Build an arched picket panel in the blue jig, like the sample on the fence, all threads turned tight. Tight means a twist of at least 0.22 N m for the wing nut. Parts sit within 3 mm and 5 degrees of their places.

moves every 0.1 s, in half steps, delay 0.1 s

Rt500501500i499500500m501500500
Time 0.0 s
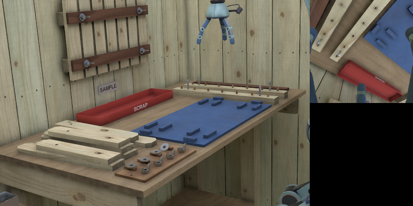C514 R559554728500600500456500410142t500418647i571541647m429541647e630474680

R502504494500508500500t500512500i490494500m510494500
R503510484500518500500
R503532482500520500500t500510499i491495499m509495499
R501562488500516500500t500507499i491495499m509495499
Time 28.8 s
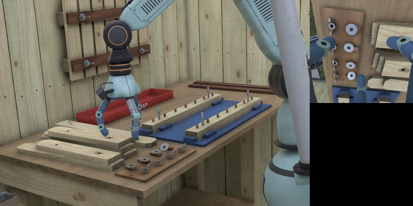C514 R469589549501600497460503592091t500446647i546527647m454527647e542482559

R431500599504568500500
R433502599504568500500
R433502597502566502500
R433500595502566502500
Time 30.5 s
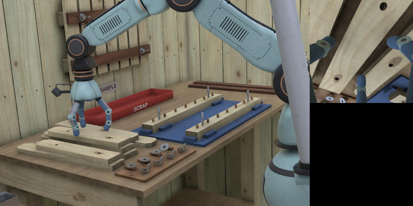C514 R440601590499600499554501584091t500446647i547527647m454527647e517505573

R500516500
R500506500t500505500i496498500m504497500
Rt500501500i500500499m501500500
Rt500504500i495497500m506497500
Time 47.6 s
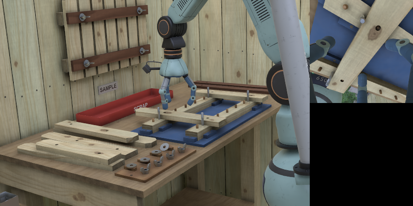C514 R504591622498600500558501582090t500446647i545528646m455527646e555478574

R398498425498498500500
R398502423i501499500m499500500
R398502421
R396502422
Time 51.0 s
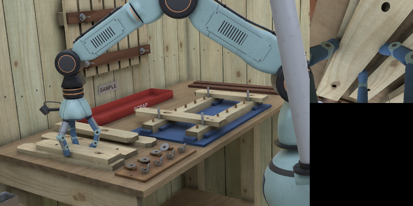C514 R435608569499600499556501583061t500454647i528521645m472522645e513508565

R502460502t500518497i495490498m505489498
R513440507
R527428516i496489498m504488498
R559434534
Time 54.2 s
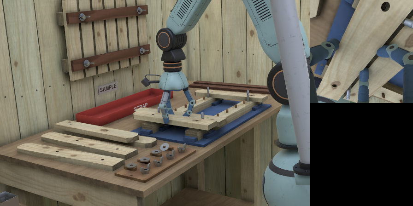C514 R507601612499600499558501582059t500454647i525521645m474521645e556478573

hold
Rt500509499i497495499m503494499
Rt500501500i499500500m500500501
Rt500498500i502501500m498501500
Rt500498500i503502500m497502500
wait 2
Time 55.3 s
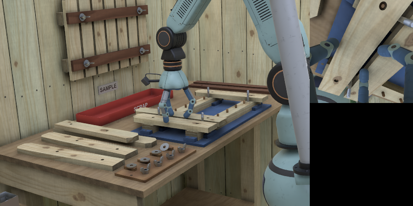C514 R507598612499600499557501582064t500454647i529523645m471523646e558477572

R458458501500474500500i515503501m485504501
R448478502500442500500m493501500
R442494502498422500500
R440500502498416500500i502500500m498499500
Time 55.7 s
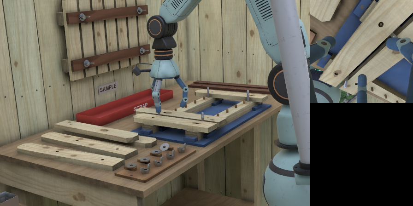C514 R497590612499600499530501595091t500446647i545527647m455528647e554479573

R440500502500416502500
R440500502500414502500
R440502500500416500500
R440502500500416500500
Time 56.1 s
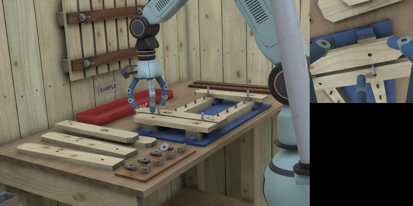C514 R484590612500600499466502594092t500446647i546527647m453527647e546483576

R440500500498414502500
R440500502498414502500
R440502502500416500500
R440502502500416500500
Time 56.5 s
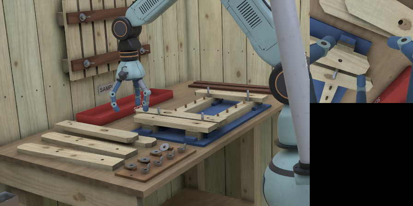C514 R471590613501600498416502554092t500446647i547527647m453527647e537489579

R440500500500414502500
R440500502500414502500
R440500502500414502500
R440502500500414502500
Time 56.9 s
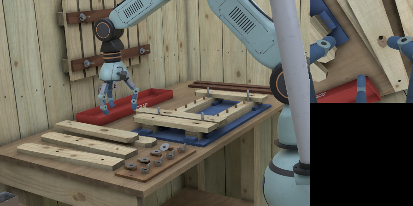C514 R457590613502600500400502492092t500446647i547527647m453527647e528497580

R440504502500414502500
R442510502500416500500
R444520500500426500500
R446534500500444502500
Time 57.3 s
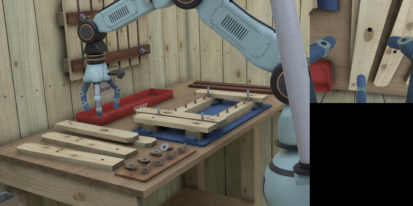C514 R444592613502600501425502434092t500446647i547527647m453527647e519507582

R460542501500468502500
R478544502
R490534501500498502500
R498516500
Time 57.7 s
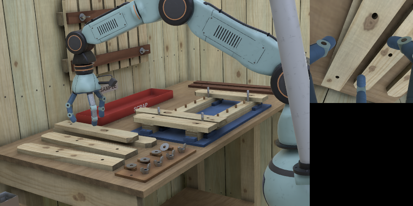C514 R437601613501600501440502420092t500446647i547527647m453527647e514515583

R500502500500500500500
hold
R500500500
R500506500
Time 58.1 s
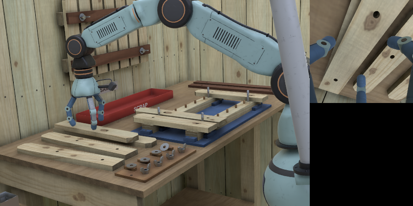C514 R437601613501600501440502420092t500446647i547527647m453527647e513515583

R498516500
R498526502
R498530502
R500524500t500504500i496497500m504498500
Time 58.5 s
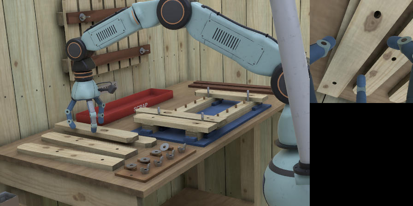C514 R436606614501600501440502420092t500446647i547527647m453527647e512517584

hold
R500502500t500504500i496497500m504498500
Rt500504500i496498500m504498500
Rt500502500
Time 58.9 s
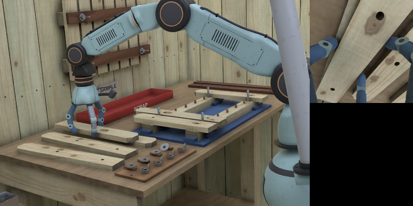C514 R436608614501600501440501420083t500450647i543524647m457525647e512518584

Rt500507499i491495499m509495499
Rt500512498i484491497m515491497
Rt500514497i483490496m517490496
Rt500514497i488491497m512491497
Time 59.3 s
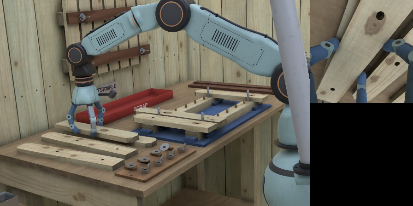C514 R436608614501600501440501420068t500453647i533522646m466522646e512518584

Rt500520496i491489497m509489497
R500498500i494488498m506489498
R500496500t500518497i495487498m505488498
R500486500
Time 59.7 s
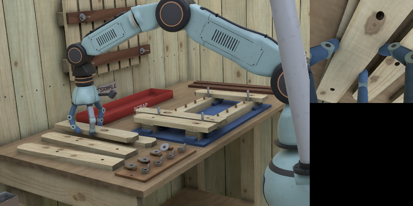C514 R436608614501600501440501420063t500454646i529521645m470521645e512518584

R500468500i495486498m504487498
R502446502i489490497m510491497
R506424504
R529418516
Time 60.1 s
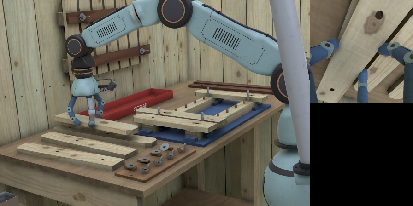C514 R437597614501600501440501420061t500453647i527521645m473522645e515513583

R563426535i493490497m507489497
R584450550500516500500
R588476552500546500500i495488497m505488498
R582494546500568498500
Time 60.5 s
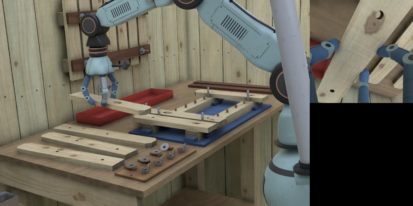C514 R453586624500600501428501431059t500454647i526521645m474521645e527500585

R580498544500574498500
R582498546500576498500
R582498546500576498500i496487497m504487497
R580498546500574498500
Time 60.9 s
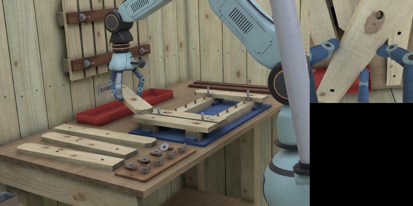C514 R471586634501600500402501482059t500453647i526521645m474521645e536493587

R578498546500574498500
R580498546500574498500
R582500546502574498500
R580498546502574498500
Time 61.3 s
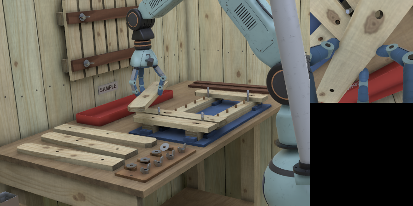C514 R489586644501600499407501538059t500453647i526520645m474520645e544489589

R580498546500574500500
R582498546500576500500i497487497m503487497
R582500546500576498500
R580500544500574498500
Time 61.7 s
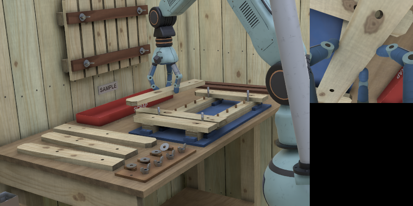C514 R506586654500600498443501582059t500453647i526520645m474520645e551487591

R582498546500574498500
R582498546500574498500i498487498m502487498
R582500546500576500500
R580500546502574500500
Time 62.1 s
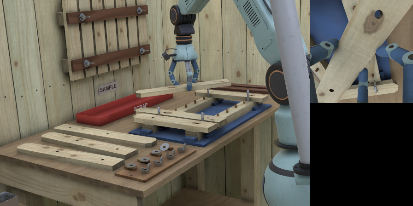C514 R524586665499600498497502600060t500452647i526520645m474520645e556486595

R580498546502574498500
R582500546500572498500
R586502548500566500500
R580516546500548500500i499487497m501487498
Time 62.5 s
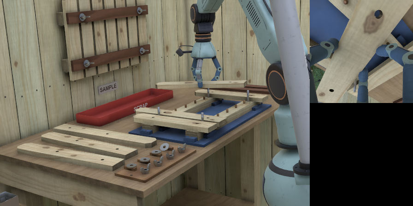C514 R542586675499600498549502587060t500452647i526520645m474520645e562487600

R569538541500522498500
R550550528
R523550512
R506536502
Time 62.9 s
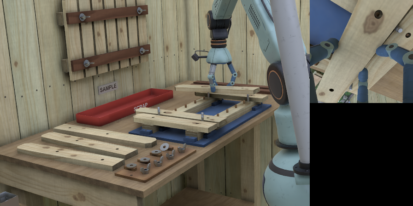C514 R553596682499600498558502582060t500452647i526519645m473519645e564492608

R500516498
Ri500487498m500487498
hold
hold
R500500502502500502500
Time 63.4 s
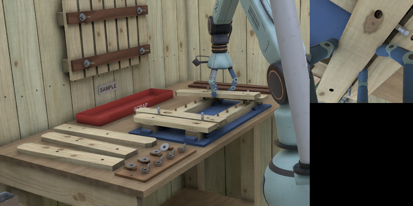C514 R553598682500600498557502582060t500452647i526519645m473519645e564492609

R504502506504500504500
R507504508504502506500
R506506506
R502506502500500502500
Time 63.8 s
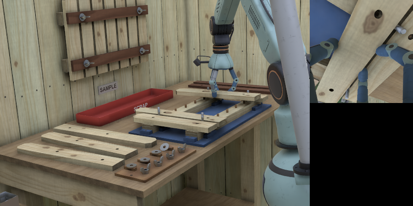C514 R554599683497600501558501581060t500452647i526519645m473519645e565492609

R500506500
R500506500
R500504500
R500506500
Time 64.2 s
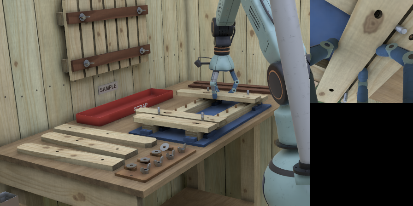C514 R554600683496600501558501582060t500452647i526519645m473519645e565493609

hold
R500502500
hold
R500500500
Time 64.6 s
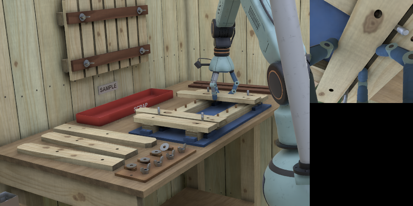C514 R554601683496600501558501582060t500452647i527519645m473519645e565493610

hold
R500500500t500511498i499496499m501496499
Rt500501500i500499500m500499500
Rt500498500i502501500m498501500
Rt500497500i503501500m497501500
hold
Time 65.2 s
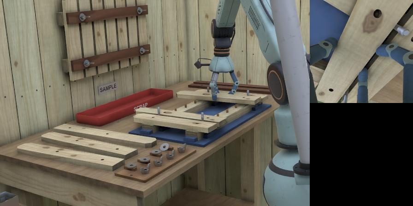C514 R554601683496600501558501582063t500449647i527520645m473519645e565493610

hold
R502494500
R500480500t500503500i502501500m497502500
R494462494t500495500i516508501m481510501
R479448486t500497500i516507502m483508502
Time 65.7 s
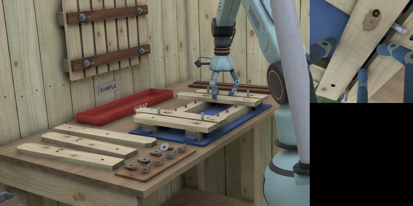C514 R554598683496600501558502582066t500449647i530521645m470521645e565491608

R458454469i514505501m486505501
R430474447
R409492431m498500500
R402498427
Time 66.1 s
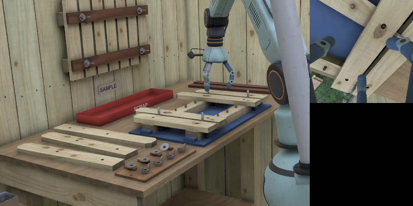C514 R542590674496600501558501582091t500445647i545527646m454527646e561486598

R400500427498500498500
R402500427i501500500
R400500425
R400500425
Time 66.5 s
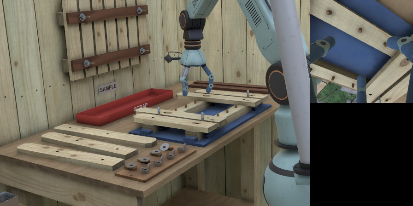C514 R521590658498600501558501582092t500446647i546527646m454527646e555484590

R400500425
R400500425498500500500
R400500425
R402500427498502500500
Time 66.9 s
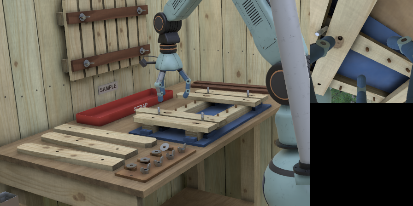C514 R499590641498600501558501581092t500446647i546527646m454527646e549485584

R402500427
R402502427
R402502427
R402500427498500500500
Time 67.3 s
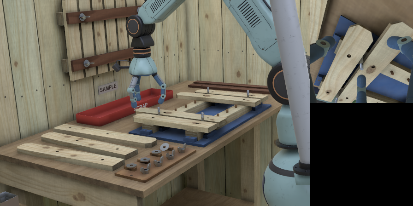C514 R477590624498600500559501581092t500446647i546527646m454527646e540488581

R402500425
R400500425
R404508429
R404520429
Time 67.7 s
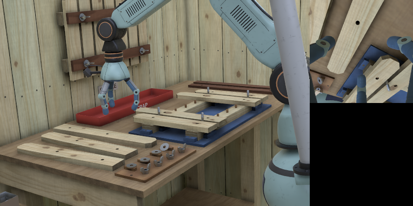C514 R456590608499600500559501581092t500446647i546527646m454527646e528496578

R417536438498500500500
R438552452
R462558471
R481552487
